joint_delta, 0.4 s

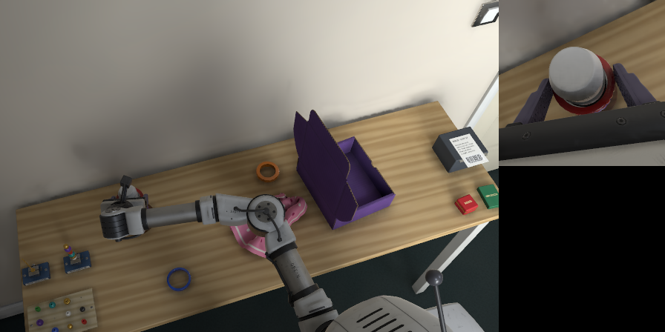R joints -3 103 -96 80 -120 89 95, 826 377 124, 69 -12 -72, -19 -98 -1, 80. Torso joints 555. Base. Camera 77 261 1359, 52 -17 -84, -28 -96 2

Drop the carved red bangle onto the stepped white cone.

R500487490507490493513487 B500500500
